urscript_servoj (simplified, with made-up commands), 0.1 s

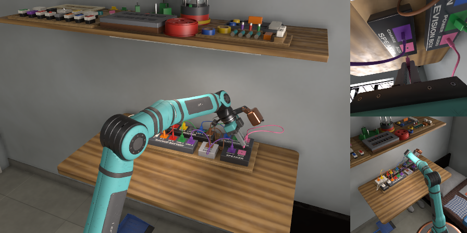R joints 4 17 85 -36 69 82, 862 -172 108, 15 -55 -82, 96 27 0, 9. Base. Camera -248 -594 864, 71 52 -48, 59 -81 1
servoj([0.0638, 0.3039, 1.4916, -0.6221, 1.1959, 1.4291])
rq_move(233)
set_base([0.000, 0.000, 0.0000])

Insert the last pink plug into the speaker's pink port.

servoj([0.0555, 0.3093, 1.4947, -0.6229, 1.1924, 1.4407])
rq_move(254)
set_base([0.000, 0.000, 0.0003])
